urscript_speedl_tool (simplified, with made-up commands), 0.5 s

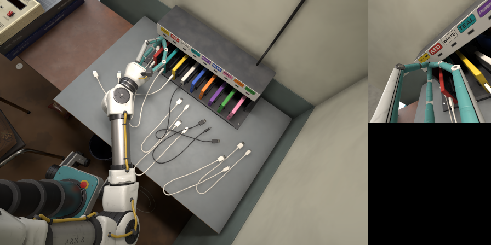R -24 694 533, 47 6 88, 25 95 -19, 0, tips 0 -7 200, 4 2 199, -6 3 200. Base. Camera 841, 8 95 31, 100 -8 0

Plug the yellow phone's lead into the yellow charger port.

speedl(in_tool([-0.002, -0.017, -0.023, 0.21, -0.08, 0.07]), a=5)
rq_move(255)
set_thumb([0.000, -0.016, 0.003])
set_index([0.018, 0.010, 0.003])
set_middle([-0.016, 0.010, 0.004])
set_base([0.000, 0.000, 0.000])
